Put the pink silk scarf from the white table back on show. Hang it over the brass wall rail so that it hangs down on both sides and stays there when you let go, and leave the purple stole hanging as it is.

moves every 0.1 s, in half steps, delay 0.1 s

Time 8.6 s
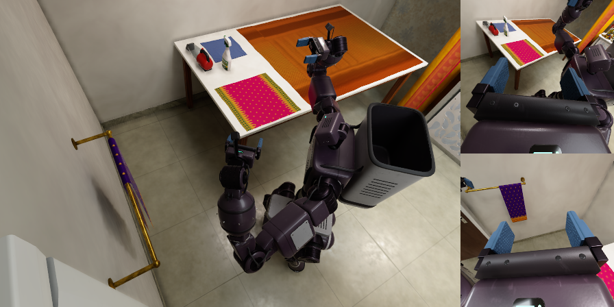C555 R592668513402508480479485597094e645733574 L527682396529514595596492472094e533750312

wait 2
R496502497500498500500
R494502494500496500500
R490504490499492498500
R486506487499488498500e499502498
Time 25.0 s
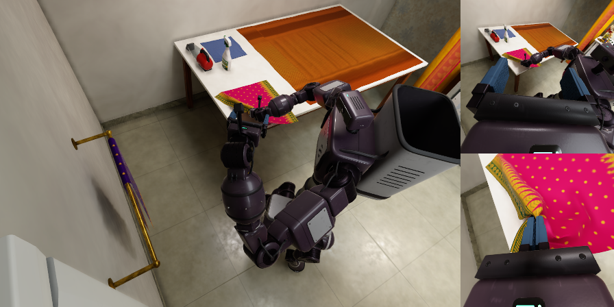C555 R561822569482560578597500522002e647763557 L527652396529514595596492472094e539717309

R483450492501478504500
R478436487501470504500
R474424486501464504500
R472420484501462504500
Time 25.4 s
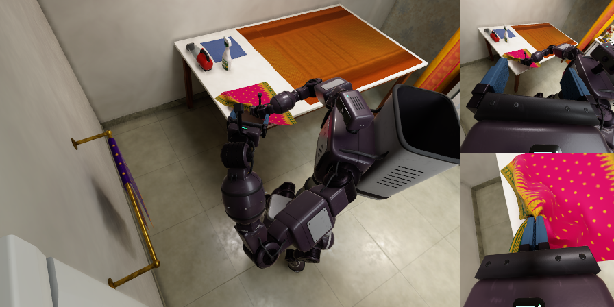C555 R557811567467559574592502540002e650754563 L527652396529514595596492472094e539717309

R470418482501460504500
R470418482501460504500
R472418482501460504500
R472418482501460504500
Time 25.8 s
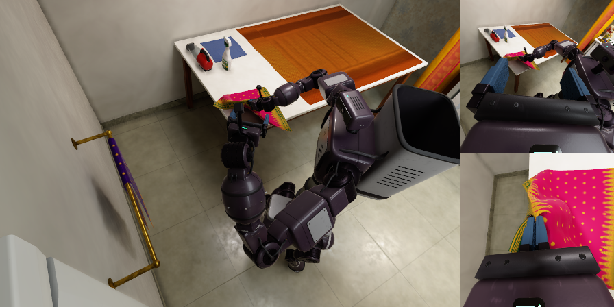C555 R552796563448556564579504561002e652744567 L527652396529514595596492472094e539717309

R472418482501460504500
R472418480501462504500
R473418478501462504500
R471414474501460506500
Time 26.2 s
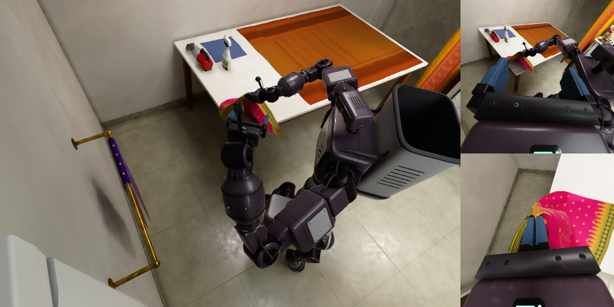C555 R546779559430554548559505580002e655730571 L527652396529514595596492472094e539717309

R470412470501460504500
R468408466501462504500
R467406459501462504500
R468404453501460506500
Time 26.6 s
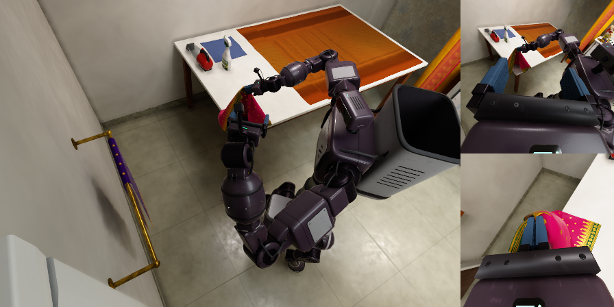C555 R540761553418551527535506594002e656716573 L527652396529514595596492472094e539717309

R469402447501462504500
R467402443501464504500
R466404439501466504500
R466408435501468504500 L498502502
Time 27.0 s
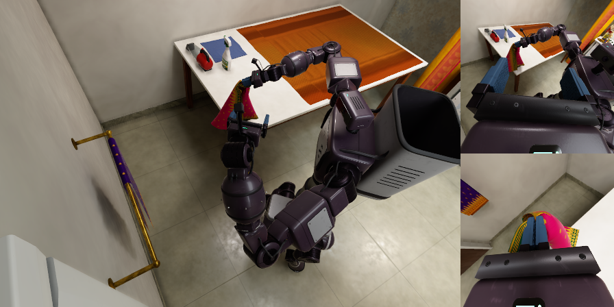C555 R534741543412547505508505600002e654704573 L527652396529514595596492472094e539717309

R467410431500470502500 L493506507
R467412427500474502500 L488510517500498500500
R466414423500476502500 L478518527502496502500
R466420421502478502500 L471524538502494502500
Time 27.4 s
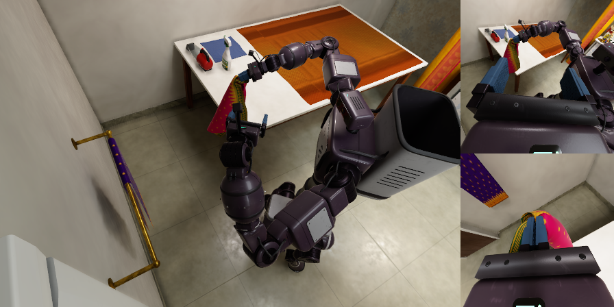C555 R526719527412545485485504599002e643697572 L525654398528514595596492473094e538718311

R466420421502480502500 L463532548502494502500
R468422419500482502500 L458534555504494503500
R469422417500484502500 L454538558504494503500
R469424415500484502500 L454538558504492503500
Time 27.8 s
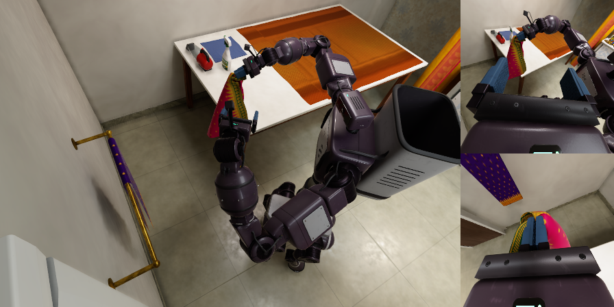C555 R519703510414544473471503596002e629695570 L518660408524513596597494477094e535721317

R467424415499484504500 L454538558504492503500
R469424415499484504500 L456538559503492504500
R469424417502486502500 L456538559501492504500
R469422417502484502500 L456538559502492502500
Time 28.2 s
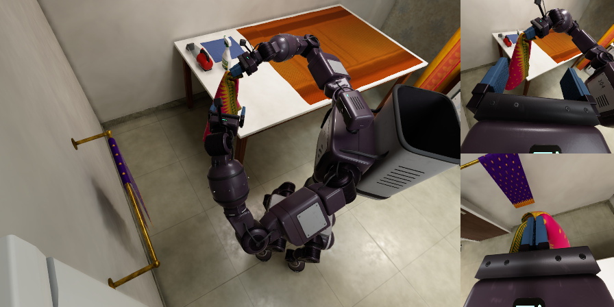C555 R513689495417542465462502593002e616693565 L509667419519511598598497481094e532724323

R469422415502484502500 L456536557502494502500
R469424415500484502500 L459534553504494503500
R471424417500484502500e433460445 L466528544504494503500
R470424419500486502500 L473524533502494502500
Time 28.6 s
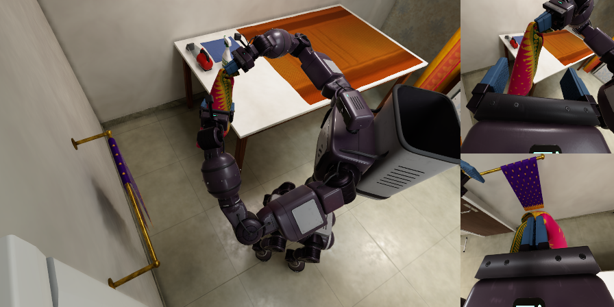C555 R506671475421542455451501587002e596685553 L499675432514509599599499486094e529728333

R475432428499488504500 L483514522
R480446441500488502500 L488508513
R485464462500492502500 L495504507
R491478477500496502500 L499502504
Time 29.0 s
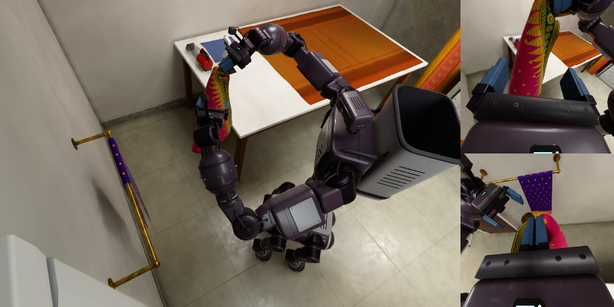C555 R501660462425541449444500583002e588680544 L496678436512509599599500488094e528729335

R497490490
hold
hold
hold
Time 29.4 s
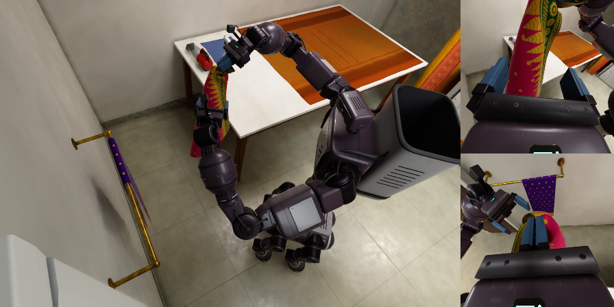C555 R500657459425541448443500582002e586678542 L496678437512509599599500488094e528729335

hold
hold
hold
hold
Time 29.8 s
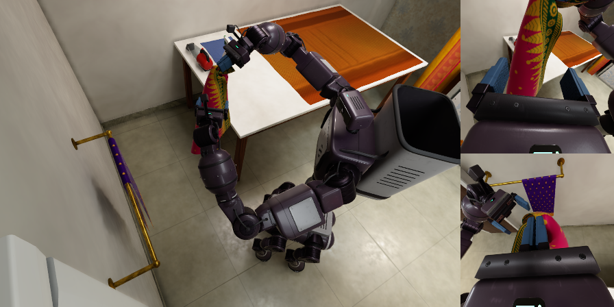C555 R500657459425541448443500582002e586678542 L496678437512509599599500488094e528729335

hold
hold
L497500522
L492500543
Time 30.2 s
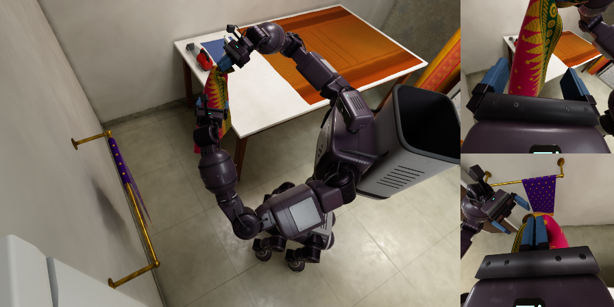C555 R500657459425541448443500582002e586678542 L496678437512509599599500488094e528729335

L489502565
L491502571
R500500500500498500500 L495500570
L500500563
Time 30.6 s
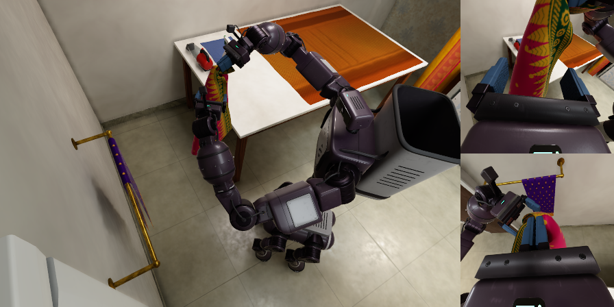C555 R500657459425541448443500582002e586678542 L494678448512509599599500488094e525727344

L505500557
R500500500 L505500555502498500500
L505504553
L506508547
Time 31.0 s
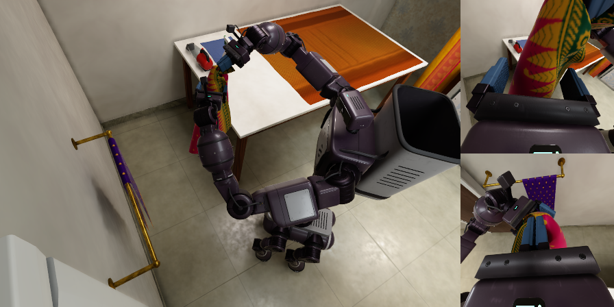C555 R500657459426541447442500581002e586678542 L495679461512509599599500488094e523725353

L504524533
L502538516
L500546502
L500540498
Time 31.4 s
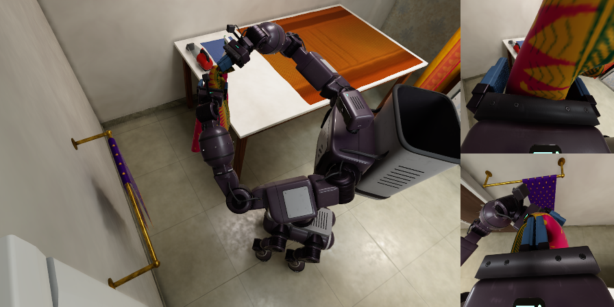C555 R500657459426541447442500581002e586678542 L496683468512508599599500488094e523727358

L500526500
hold
hold
L500500498500500500490
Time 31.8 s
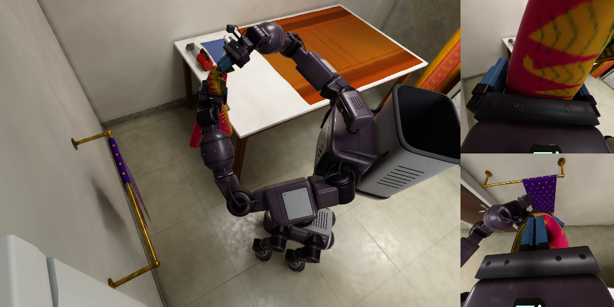C555 R500657459426541447442500581002e586678542 L496688468511508599599500489094e524731357

L500500498500500500490
L500500500500500500490
L500500502500500500490
L500500500500500500490
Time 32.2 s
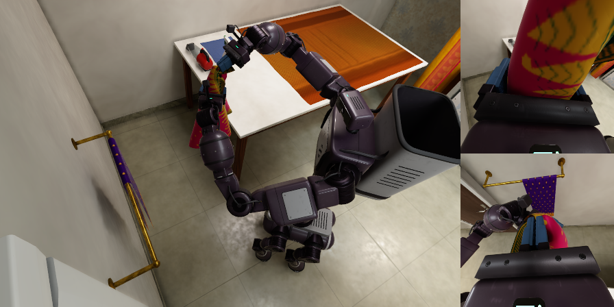C555 R500657459426541447442500581002e586678542 L496688468511508599599500489079e524731357

L500500500500500500490
L500500498500500500490
L500500500500500500490
L500500500500500500490
